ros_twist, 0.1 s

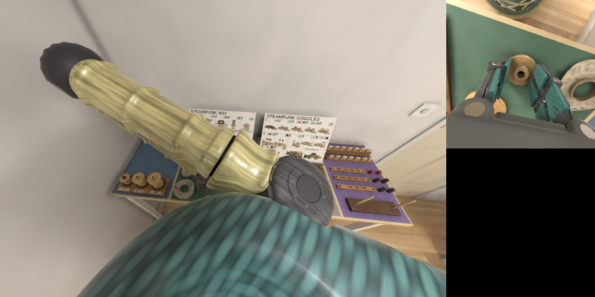R 384 -254 30, 0 0 -100, 83 55 -1, 41. Base. Camera 97 -58 850, 38 -47 -79, -78 -63 0

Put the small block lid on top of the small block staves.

twist: {linear: {x: -0.001, y: 0.007, z: -0.005}, angular: {x: 0.00, y: 0.00, z: 0.00}}
gripper: {position: 0.015}
cmd_vel: {linear: {x: 0.000, y: 0.000}, angular: {z: 0.00}}
